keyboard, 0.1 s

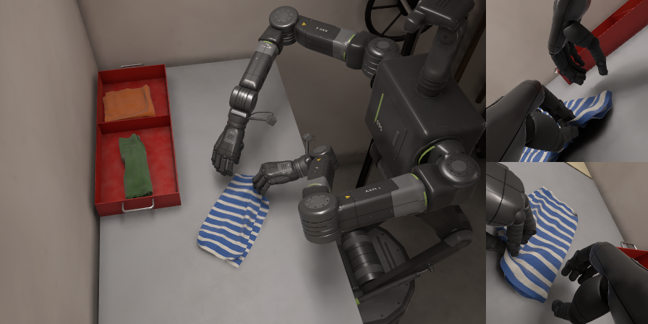R -30 1176 905, -1 100 -3, -44 -3 -90, 38, tips 15 20 125, 21 73 125, 4 74 126, -12 74 121, -28 76 109. L 56 1193 846, -47 88 -5, 88 47 9, 0, tips 16 -38 125, 22 -53 126, 4 -53 125, -13 -47 121, -28 -49 109. Base. Camera 1234, 0 79 62, 100 0 0

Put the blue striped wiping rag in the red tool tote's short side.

R> d3 f6 s2
